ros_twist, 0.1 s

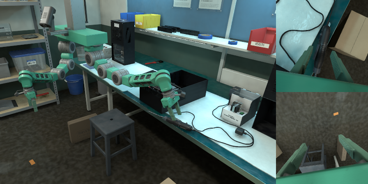R 470 79 684, 0 0 -100, 0 -100 0, 104. L -39 1013 821, -14 40 -91, 99 14 -9, 55. Base. Camera 799 1557 1454, -62 -65 -44, -72 69 1

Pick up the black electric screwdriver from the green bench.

right_twist: {linear: {x: 0.000, y: 0.000, z: 0.000}, angular: {x: 0.00, y: 0.00, z: 0.00}}
right_gripper: {position: 0.104}
left_twist: {linear: {x: 0.006, y: -0.005, z: -0.003}, angular: {x: -0.01, y: 0.03, z: 0.06}}
left_gripper: {position: 0.055}
cmd_vel: {linear: {x: 0.000, y: 0.000}, angular: {z: 0.00}}
